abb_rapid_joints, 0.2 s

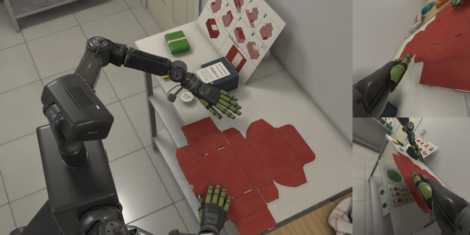R joints 55 65 -89 125 43 -17 21, 372 -105 828, 15 31 -94, 52 78 34, 30, tips 55 104 74, 27 144 97, 4 154 102, -18 145 98, -39 122 86. L joints 68 66 -84 94 101 -26 -35, 541 278 861, 25 -10 -96, -65 72 -25, 27, tips 55 -104 74, 27 -139 103, 5 -153 102, -17 -145 98, -40 -123 85. Torso joints 396. Base. Camera 89 -696 2244, 18 58 -80, 95 -32 -2
T_ROB_R: MoveAbsJ [54.5,65.2,-89.0,125.2,42.8,-17.5,21.2], vmax, fine, tool0;
T_ROB_R: g_MoveTo 29.6;
T_ROB_R: Set_thumb [55.0,104.0,74.4];
T_ROB_R: Set_index [26.8,143.6,96.8];
T_ROB_R: Set_middle [4.2,153.6,102.3];
T_ROB_R: Set_ring [-17.6,144.6,97.6];
T_ROB_R: Set_little [-39.5,122.5,85.6];
T_ROB_L: MoveAbsJ [67.5,66.3,-84.1,94.5,100.6,-26.5,-34.7], vmax, fine, tool0;
T_ROB_L: g_MoveTo 27.2;
T_ROB_L: Set_thumb [55.2,-104.0,74.0];
T_ROB_L: Set_index [26.5,-138.9,102.5];
T_ROB_L: Set_middle [4.7,-153.4,102.3];
T_ROB_L: Set_ring [-17.4,-144.8,97.7];
T_ROB_L: Set_little [-40.1,-122.7,85.3];
Set_torso [395.7];
Set_base [0.0,0.0,0.0];

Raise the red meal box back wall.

T_ROB_R: MoveAbsJ [44.3,67.3,-83.3,130.4,31.9,-19.5,27.2], vmax, fine, tool0;
T_ROB_R: g_MoveTo 28.9;
T_ROB_R: Set_index [26.6,143.3,96.7];
T_ROB_R: Set_middle [4.1,154.1,100.7];
T_ROB_R: Set_ring [-17.6,144.7,97.5];
T_ROB_R: Set_little [-39.7,121.9,86.2];
T_ROB_L: MoveAbsJ [66.1,61.3,-77.8,81.6,113.1,-35.9,-57.6], vmax, fine, tool0;
T_ROB_L: g_MoveTo 27.8;
T_ROB_L: Set_index [26.6,-143.9,96.5];
T_ROB_L: Set_middle [4.7,-152.6,102.0];
T_ROB_L: Set_ring [-17.4,-144.9,97.6];
T_ROB_L: Set_little [-40.1,-122.6,85.4];
Set_base [0.2,0.0,0.0];
